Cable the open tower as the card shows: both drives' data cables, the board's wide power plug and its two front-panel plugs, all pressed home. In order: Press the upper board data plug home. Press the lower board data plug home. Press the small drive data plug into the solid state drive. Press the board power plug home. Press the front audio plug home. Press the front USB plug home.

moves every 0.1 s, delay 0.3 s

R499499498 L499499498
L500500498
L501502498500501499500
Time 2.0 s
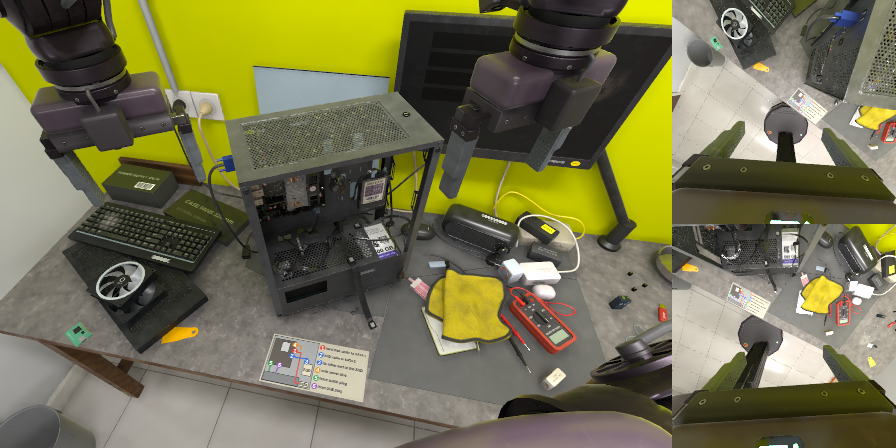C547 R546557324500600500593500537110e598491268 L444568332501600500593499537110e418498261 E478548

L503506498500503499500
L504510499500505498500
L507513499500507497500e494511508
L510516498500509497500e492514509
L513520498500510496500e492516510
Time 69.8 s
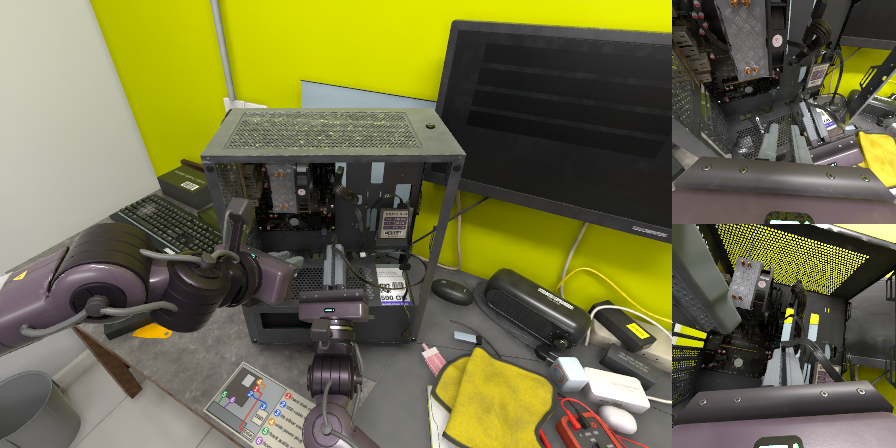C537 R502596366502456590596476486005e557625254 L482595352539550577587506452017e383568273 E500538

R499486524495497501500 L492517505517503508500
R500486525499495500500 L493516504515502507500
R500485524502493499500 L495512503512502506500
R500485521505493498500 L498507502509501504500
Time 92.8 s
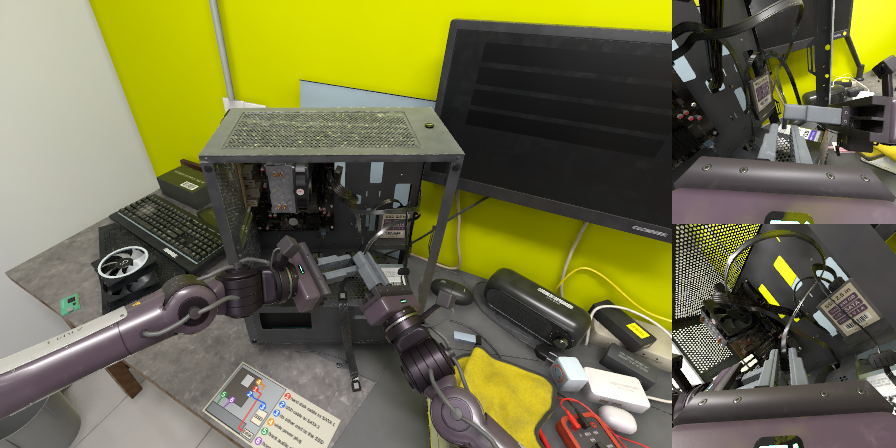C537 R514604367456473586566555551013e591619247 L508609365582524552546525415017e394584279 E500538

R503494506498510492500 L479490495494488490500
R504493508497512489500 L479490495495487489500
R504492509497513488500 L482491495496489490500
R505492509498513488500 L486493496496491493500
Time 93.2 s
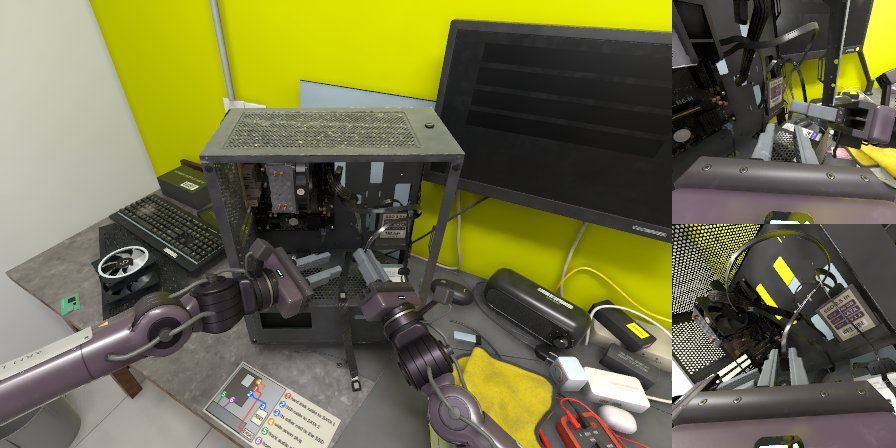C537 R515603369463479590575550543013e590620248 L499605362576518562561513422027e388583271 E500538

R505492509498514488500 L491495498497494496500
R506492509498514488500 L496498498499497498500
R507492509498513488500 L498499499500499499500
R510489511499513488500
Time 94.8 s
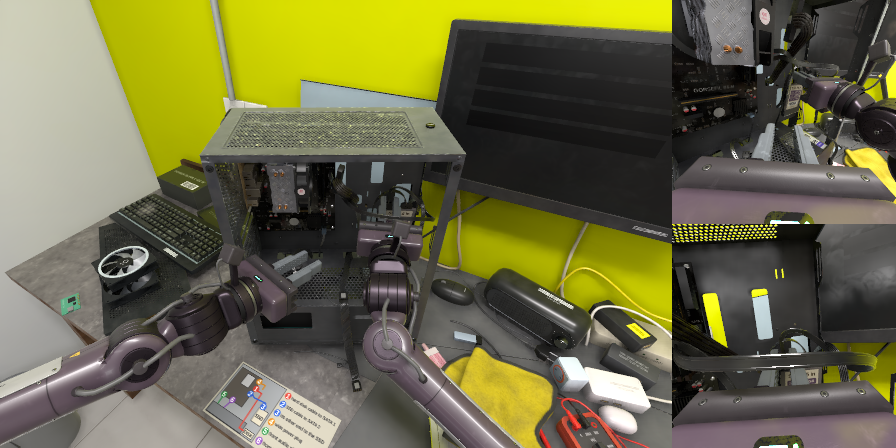C537 R529589391512484598599502488013e571618269 L492602361568514572572500431027e385583265 E500538

hold
hold
hold
R502499499 L502499499
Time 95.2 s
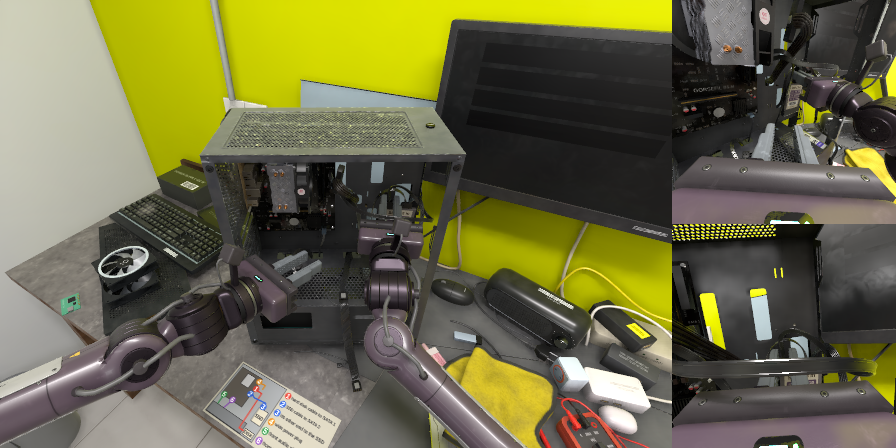C537 R530589392512484598599502488013e571618269 L492602361568514572572500431027e385583265 E500538

hold
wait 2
R504499502497503503500
R506499505495505506500
R505499506494504506500
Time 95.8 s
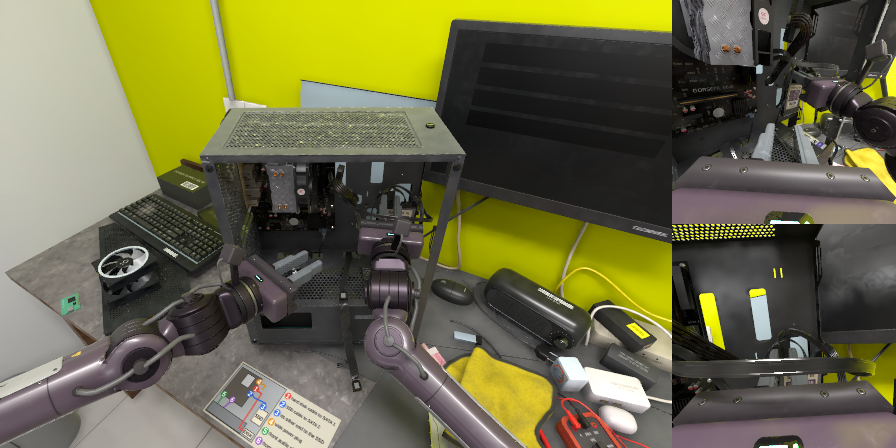C537 R530589392512484598599502488013e571618269 L492602361568514572572500431027e385583265 E500538

R505499505494503504500
R505499503496503503500
R505499501497502502500
R503499500498501501500
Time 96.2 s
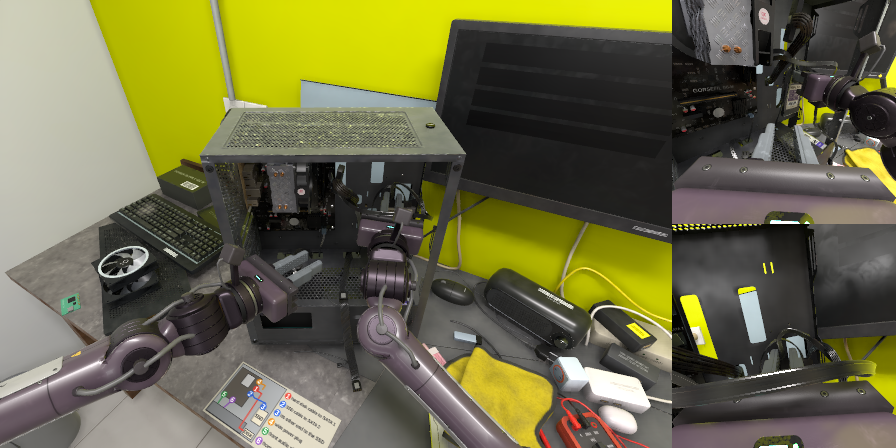C537 R532589394518493598598508482013e566618272 L492602361568514572572500431027e385583265 E500538

R502499500499501501500
hold
hold
hold
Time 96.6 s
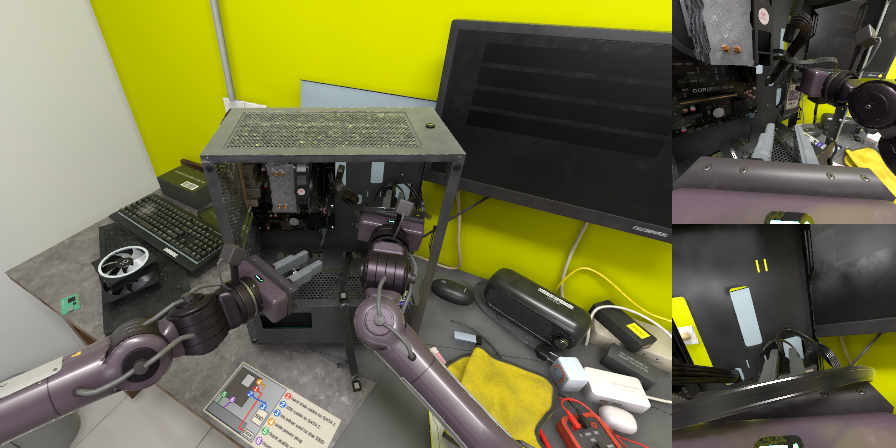C537 R532589395521497598597510480013e564617273 L492602361568514572572500431027e385583265 E500538

R501500501499499500500
R500501502498498499500
R500500502
R501500501499499500500
R501500501
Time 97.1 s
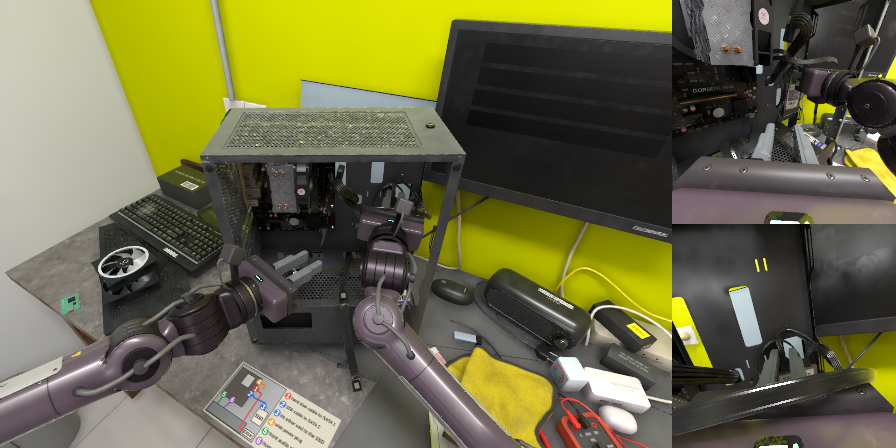C537 R532589396520498598598509480013e564617273 L492602361568514572572500431027e385583265 E500538

R501500500500499500500
hold
hold
hold
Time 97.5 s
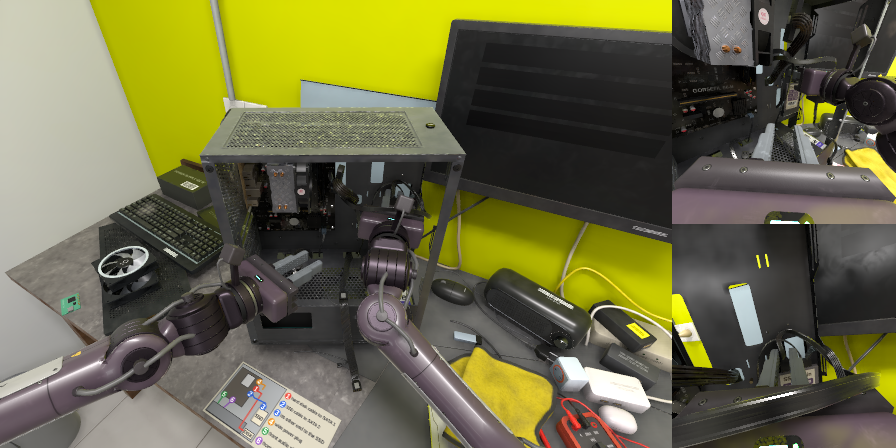C537 R532589397518499598598508482013e565617273 L492602361568514572572500431027e385583265 E500538

R501500501498499501500
R502500502497498502500
R502500502497498502500
R503501502
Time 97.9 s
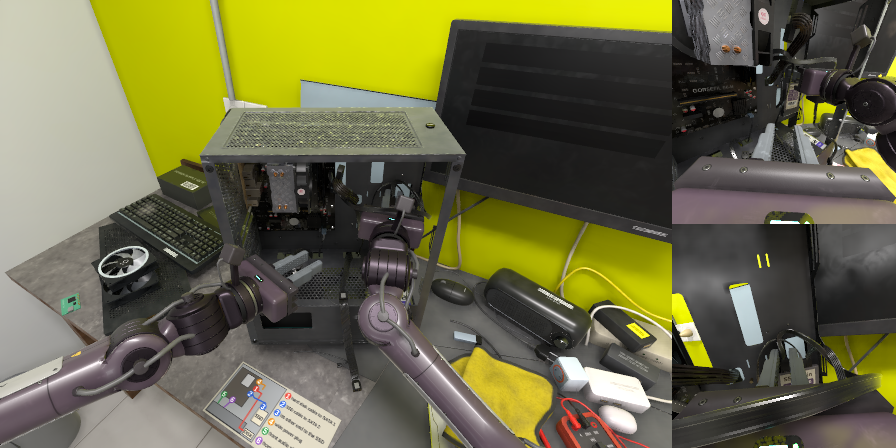C537 R532589397518499598598508482013e565617273 L492602361568514572572500431027e385583265 E500538

R502502502498499501500
R502504501
R501505500498500500500
R499506500498500498500
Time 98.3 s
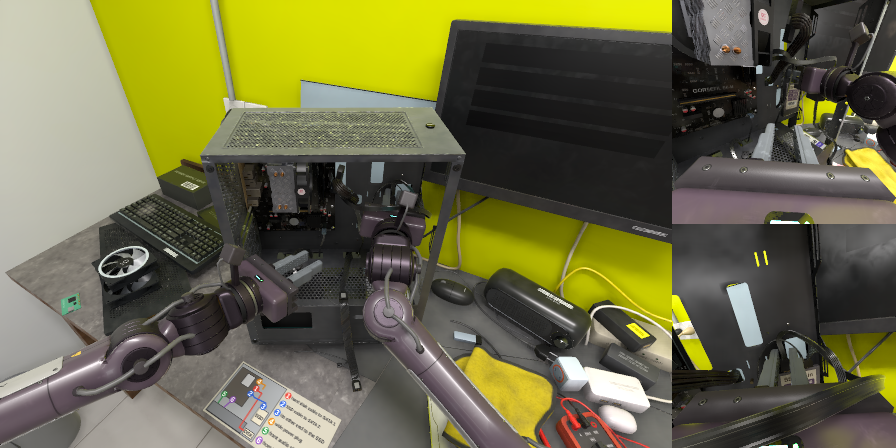C537 R532589398516502599598510484013e565617273 L492602361568514572572500431027e385583265 E500538

R498506500498500497500
R498507500498499497500
R498507500498499498500
R498507500498499498500
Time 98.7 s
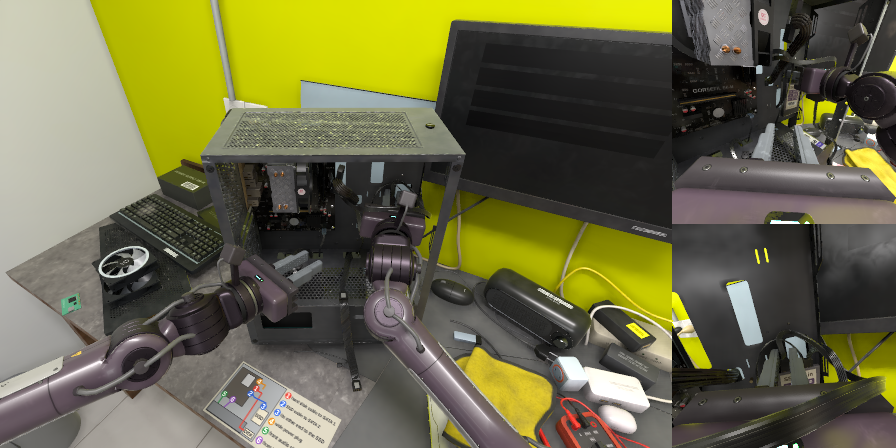C537 R532590398515502599599507484013e565617274 L492602361568514572572500431027e385583266 E500538

hold
hold
R501506500498500500500
hold
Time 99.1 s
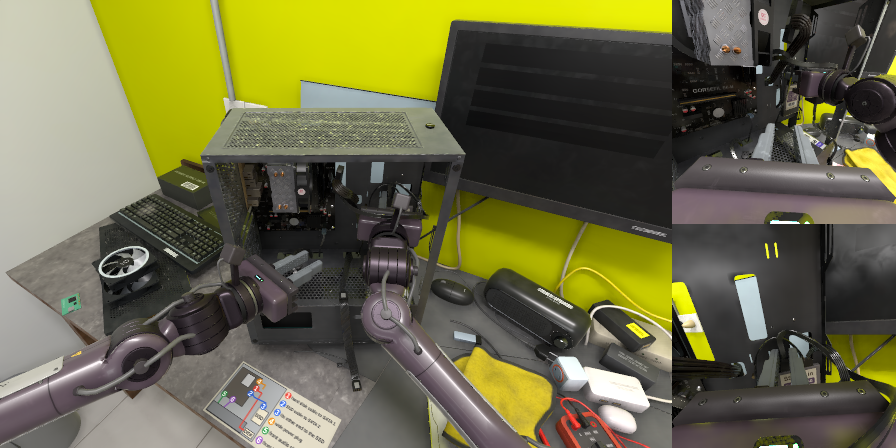C537 R530591398514502599599503485013e566617274 L492602361568514572572500431027e385583266 E500538

hold
R501503501498499501500
R501500501497498501500
R502499502497498501500
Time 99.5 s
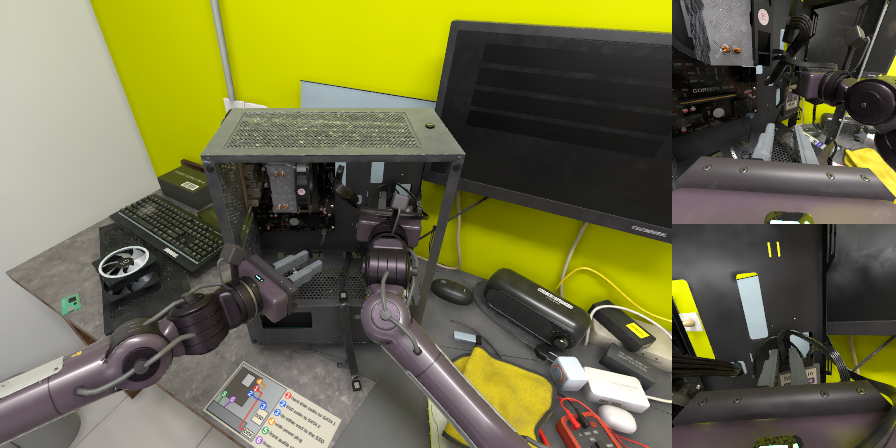C537 R530591398515502599599503485013e566617274 L492602361568514572572500431027e385583266 E500538

R502499502498498502500
R503498503498498502500
R503499503498498502500
hold
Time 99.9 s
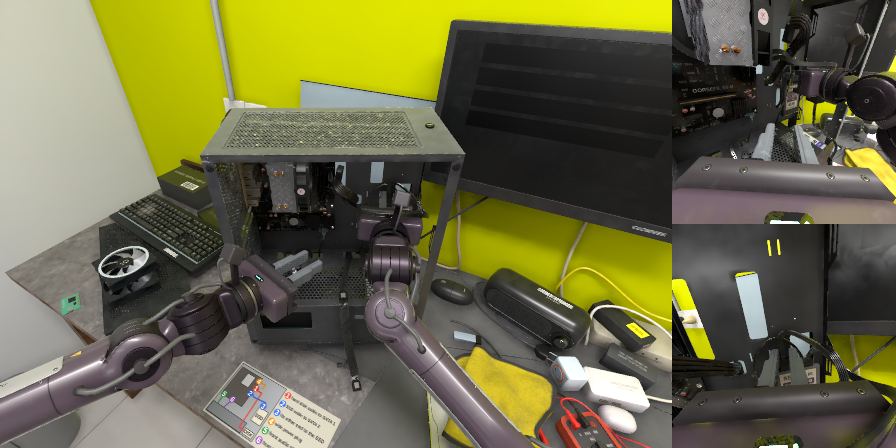C537 R530591398512505599599503487013e566617274 L492602361568514572572500431027e385583266 E500538

R502500503500499501500
R502502503
R502504503
R502506502
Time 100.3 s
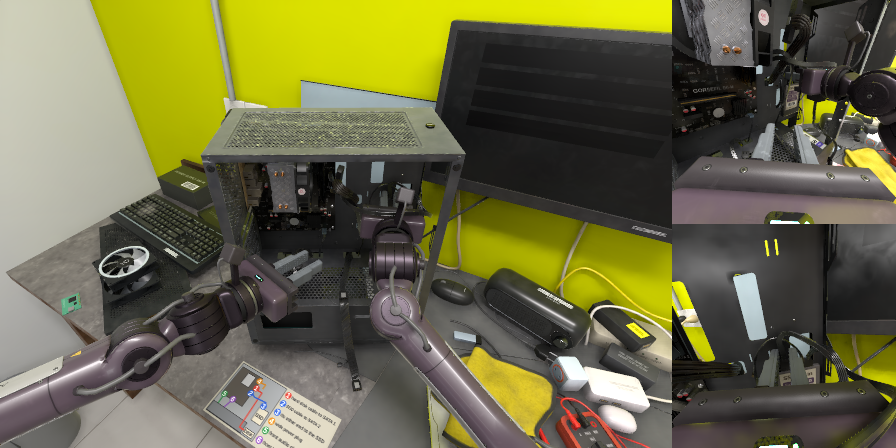C537 R531591398511506599599504489013e567617274 L492602361568514572572500431027e385583266 E500538

R502507502e503498501
hold
hold
R502507503
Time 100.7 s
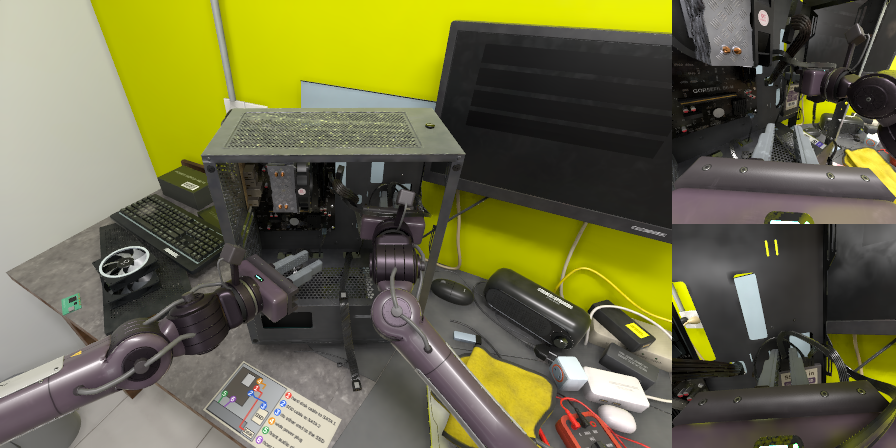C537 R531591399510505599599504489013e568617274 L492602362568514572572500431027e385584266 E500538

hold
hold
R502506502
R502505501499500501500
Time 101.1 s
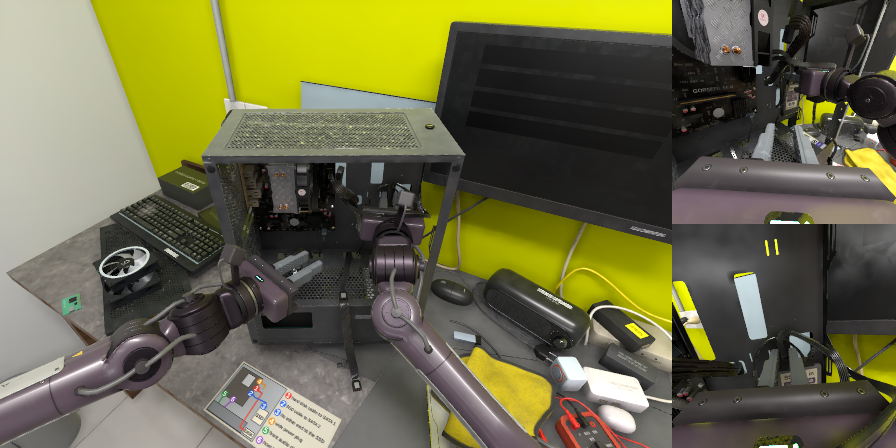C537 R531591399510504599599504490013e568617274 L492602362568514572572500431027e385584266 E500538

R501503499
R501501498500500500514
R501501498500500501505
R501501499499500501500
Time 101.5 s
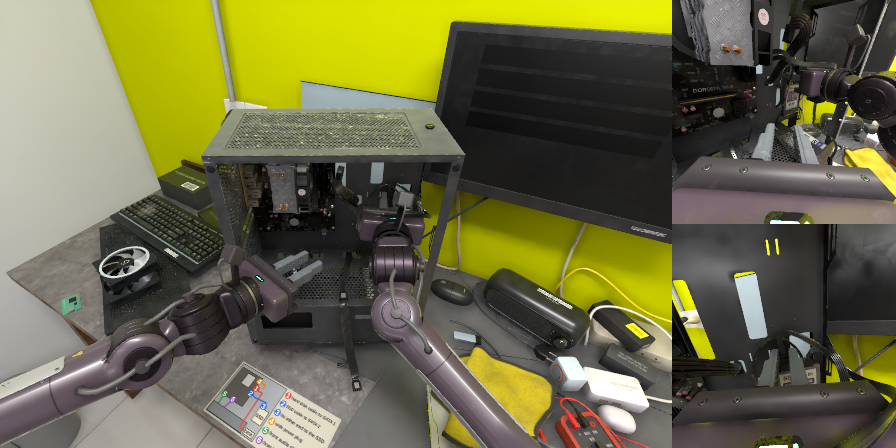C537 R531591398510504599599503489013e568617273 L492603362568514572572500431027e385584266 E500538

hold
hold
hold
R502501499500501500500
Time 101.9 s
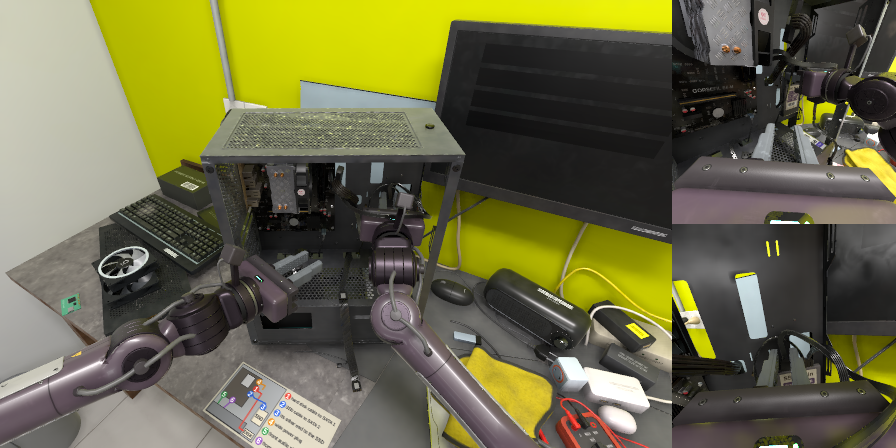C537 R530591398510504599599503489019e568617273 L492602361568514572572500431027e385583265 E500538

R502499497502502498500
R501496496503504497500
R501495495504504497500
R500495494505503497500
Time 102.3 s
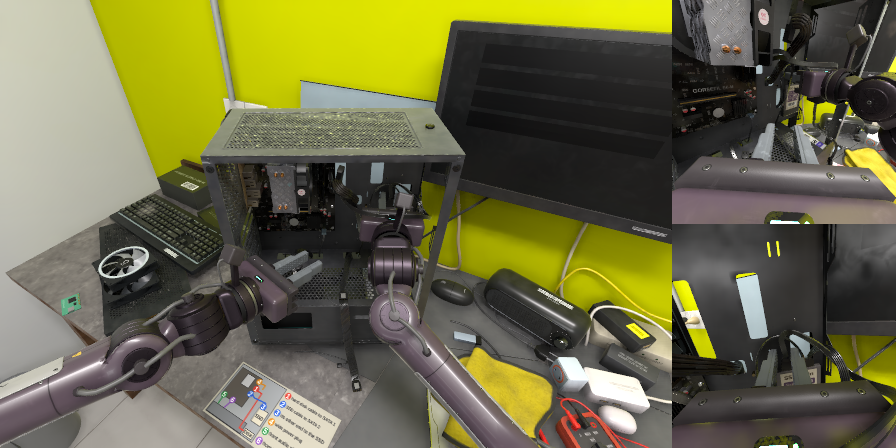C537 R530591397512502599599502488018e568617273 L492602361568514572572500431027e385583265 E500538

R500497492504503496500
R501497492504503496500
R501498493504503495500
R500499494503503494500
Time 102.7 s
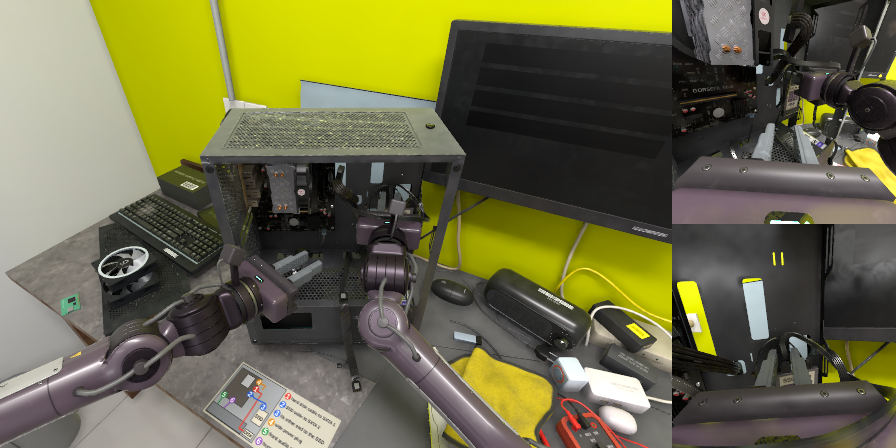C537 R530590395517495598598497483018e567617273 L492602361568514572572500431027e385583265 E500538

R500499494503503494500
R500499493502503492500
R499499493500504487500
R499499495499505484500
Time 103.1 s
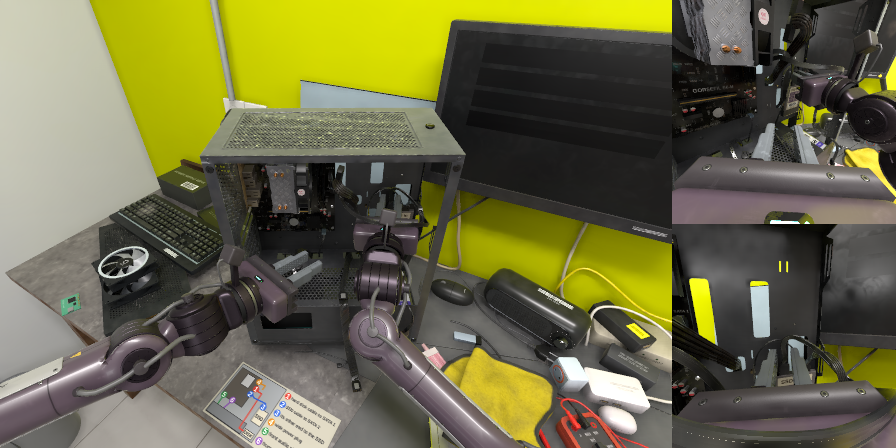C537 R530589392521489597597490478018e566617273 L492602361568514572572500431027e385583265 E500538

R499500495498505483500
R498501495497505482500
R498500495497504482500
R498500494497503483500e504496506
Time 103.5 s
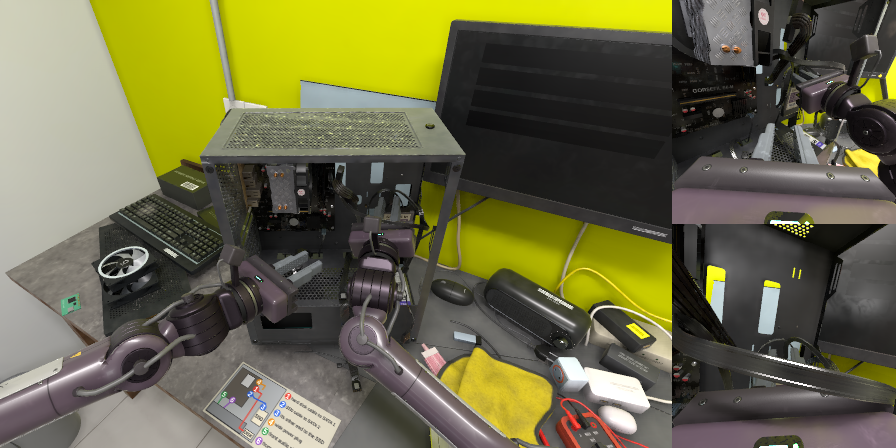C537 R529590390524485596591468472018e566616274 L492602361568514572572500431027e385583265 E500538

R499501494497502486500
R499502495496501488500
R498502495496501488500
R498501495496500489500
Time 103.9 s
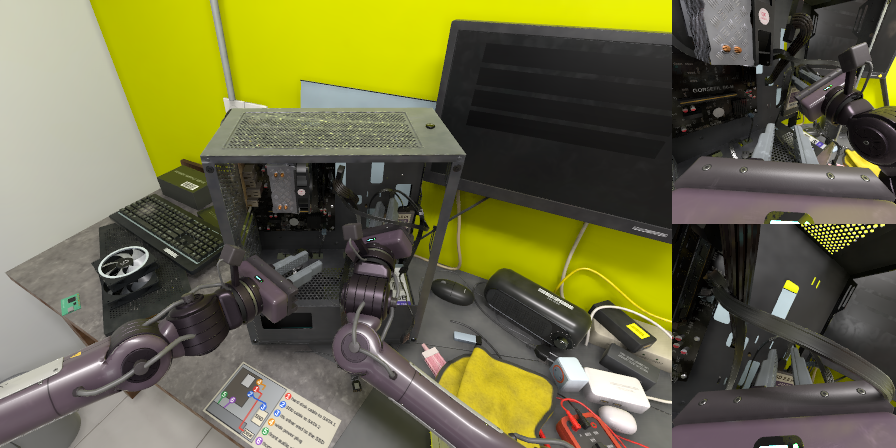C537 R528590388525483595578445470018e567615275 L492602361568514572572500431027e385583265 E500538

R498502494495500489500
R498502495496500489500
R498502495497500491500
R499501496497500493500
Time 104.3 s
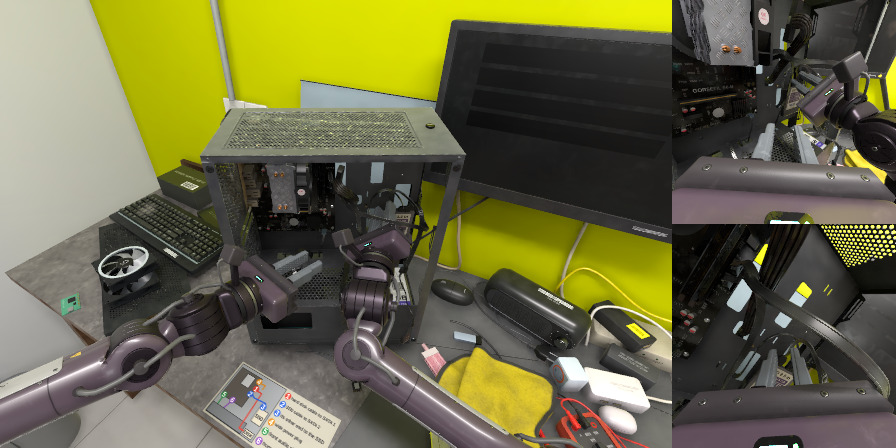C537 R527591387522486596566430474018e569615275 L492602361568514572572500431027e385583265 E500538

R500500497498500496500
hold
hold
R500503491498498500500 L497493498499493496496
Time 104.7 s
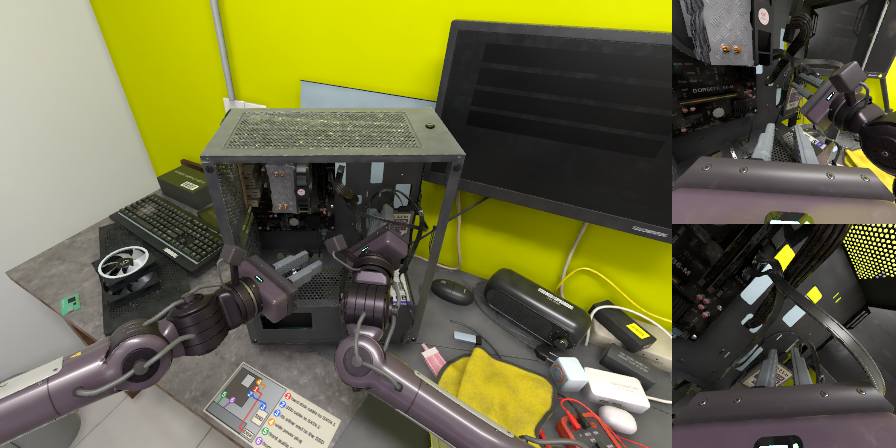C537 R526592385521488597558422478018e571615275 L492602361568514572572500431027e385583265 E500538

R499507483496496500500 L492487497498487492500
R498509478495495501500 L491484495497486491500
R498507478495494501500 L491484495498486491500
R498506477496494501500e519501489 L490485496498485491500
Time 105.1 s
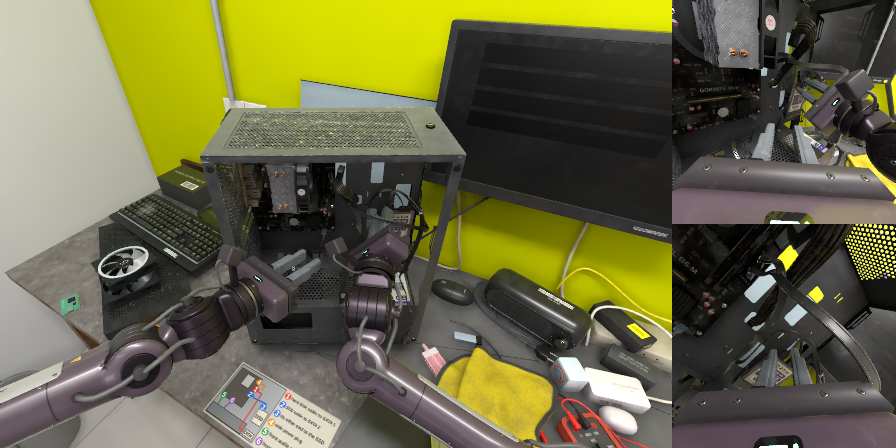C537 R525594382518491598559421482018e573615273 L490600360562511578579494438027e385584263 E500538

R497505474497493501500 L490486497497485491500
R496501471498491500500 L490486496497485490500e508511503
R496496468499490499540 L490485495498485490500
R494489466501490498540 L490485495498485491500
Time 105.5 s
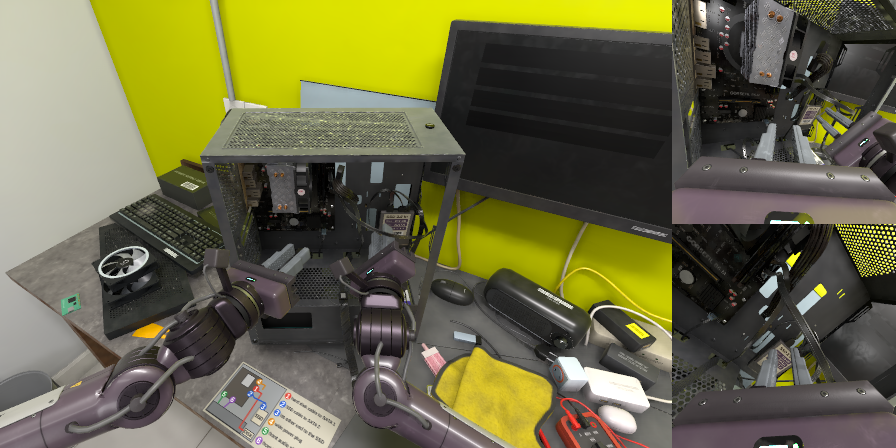C537 R524597372508497600561421493018e581617267 L485593359545507589588481457023e386588262 E500538

R492484467503489497540 L490486496498486491500
R489479474504490494540 L491487496498487492500
R487476481504492490540 L492489496498488493500
R485475490503495487540 L494492498499491495500
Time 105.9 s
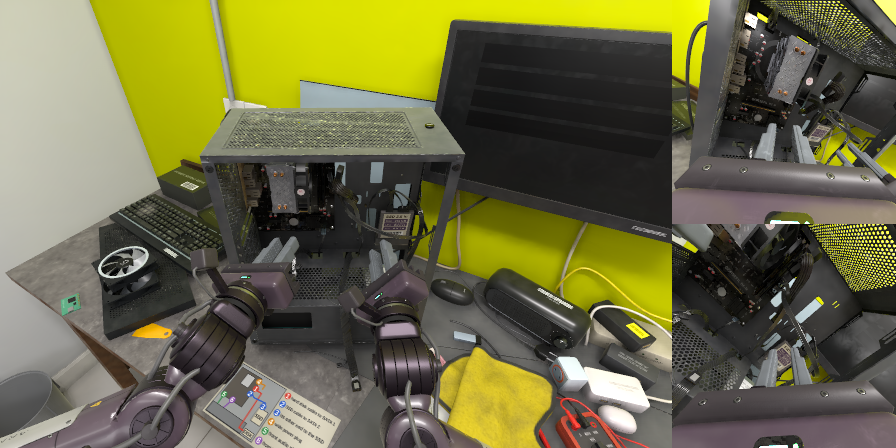C537 R521593358492497600559419502018e593615260 L480587358525506597591466478023e390594264 E500538

R484475496503498485530e491497518 L496495500499494497500
R483476499503499484500 L497497500
R484477501502499484500 L499498499500499499500
R487479505504498486500
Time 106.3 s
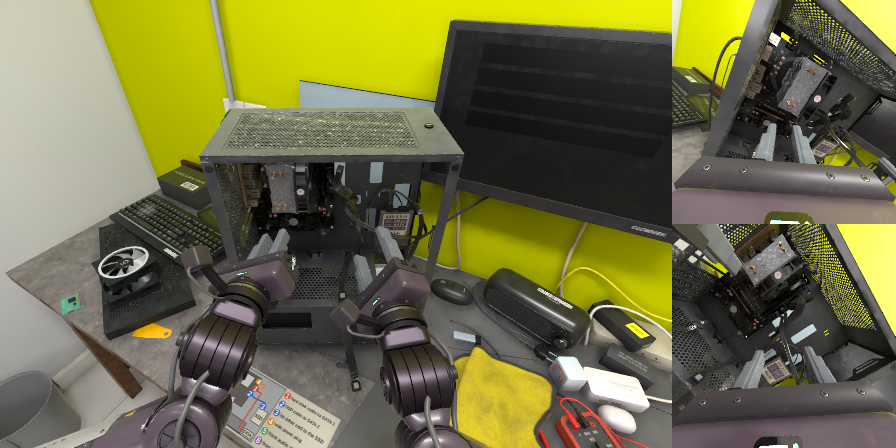C537 R514582353483494598543410502062e593613264 L477584357512507599590458492023e397601267 E500538

R490482509507496489500
R494486513508494493500
R497490515509492497500
R498494512507493499500
